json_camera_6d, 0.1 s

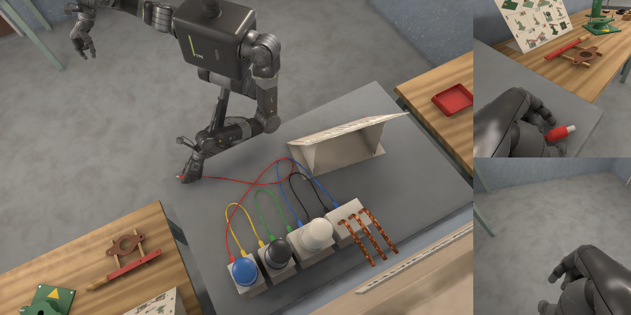R -603 -417 1199, 21 83 51, -93 1 36, 16, tips 15 25 124, 15 69 126, 7 44 74, -10 40 66, -22 39 60. L -241 87 1336, -46 34 82, 7 -91 41, 16, tips 16 -25 124, 16 -69 126, 6 -44 74, -10 -40 66, -22 -39 60. Base. Camera 2089, -6 -41 -91
{"right": {"position": [-0.603, -0.417, 1.199], "rotation": [-0.293, 0.553, -0.780, -0.933, 0.013, 0.360], "gripper": 0.016, "thumb": [0.015, 0.025, 0.124], "index": [0.015, 0.069, 0.126], "middle": [0.007, 0.044, 0.074], "ring": [-0.010, 0.040, 0.066], "little": [-0.022, 0.039, 0.060]}, "left": {"position": [-0.241, 0.087, 1.336], "rotation": [-0.884, -0.248, -0.396, 0.070, -0.908, 0.414], "gripper": 0.016, "thumb": [0.016, -0.025, 0.124], "index": [0.016, -0.069, 0.126], "middle": [0.006, -0.044, 0.074], "ring": [-0.010, -0.040, 0.066], "little": [-0.022, -0.039, 0.060]}, "base": [0.000, 0.000, 0.000]}

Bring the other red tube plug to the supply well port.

{"right": {"position": [-0.603, -0.417, 1.198], "rotation": [-0.293, 0.553, -0.780, -0.933, 0.013, 0.359], "gripper": 0.017, "thumb": [0.015, 0.025, 0.125], "index": [0.015, 0.069, 0.126], "middle": [0.007, 0.044, 0.075], "ring": [-0.010, 0.040, 0.066], "little": [-0.021, 0.039, 0.060]}, "left": {"position": [-0.240, 0.088, 1.339], "rotation": [-0.887, -0.244, -0.393, 0.068, -0.910, 0.409], "gripper": 0.010, "thumb": [0.015, -0.029, 0.125], "index": [0.015, -0.064, 0.126], "middle": [0.006, -0.044, 0.074], "ring": [-0.010, -0.040, 0.066], "little": [-0.022, -0.039, 0.060]}, "base": [0.000, 0.000, 0.000]}
